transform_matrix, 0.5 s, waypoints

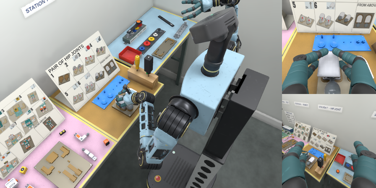R 328 -330 519, 84 45 -29, 49 -87 7, 112, tips 19 -66 131, 19 66 131, -19 66 131, -19 -66 131. L 478 48 90, 82 -2 -58, -2 -100 1, 7, tips 19 15 128, 19 -9 125, -19 -31 131, -19 31 131. Base. Camera -69 662 1155, 34 -52 -79, -84 -55 0
right matrix: 0.221 0.492 0.842 0.328 0.204 -0.867 0.454 -0.330 0.954 0.072 -0.292 0.519; gripper: 0.112; thumb: 0.019 -0.066 0.131; index: 0.019 0.066 0.131; middle: -0.019 0.066 0.131; ring: -0.019 -0.066 0.131
left matrix: 0.576 -0.018 0.817 0.478 -0.005 -1.000 -0.018 0.048 0.817 0.006 -0.576 0.090; gripper: 0.007; thumb: 0.019 0.015 0.128; index: 0.019 -0.009 0.125; middle: -0.019 -0.031 0.131; ring: -0.019 0.031 0.131
base: 0.000 0.000 0.000

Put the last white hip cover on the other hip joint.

right matrix: 0.221 0.493 0.841 0.327 0.204 -0.867 0.454 -0.329 0.954 0.071 -0.292 0.520
left matrix: 0.574 -0.002 0.819 0.474 0.006 -1.000 -0.007 0.040 0.819 0.009 -0.574 0.082; thumb: 0.019 0.014 0.127; index: 0.019 -0.008 0.125; middle: -0.019 -0.007 0.125; ring: -0.019 0.007 0.125
